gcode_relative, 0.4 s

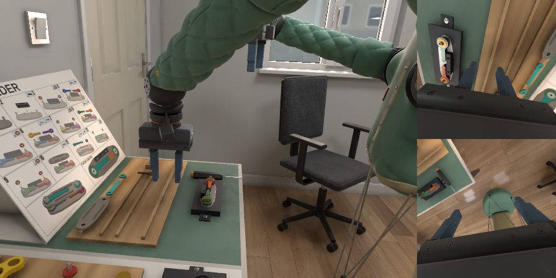R 537 85 1114, 0 0 -100, 0 -100 0, 110. L 651 433 884, 0 -1 -100, 97 26 0, 41. Base. Camera 359 993 1190, 31 -89 -32, -94 -34 4

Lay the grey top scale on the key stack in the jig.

T1 G91 G1 X0.0 Y-0.4 Z0.0
T2 G91 G1 X59.8 Y77.9 Z-2.8
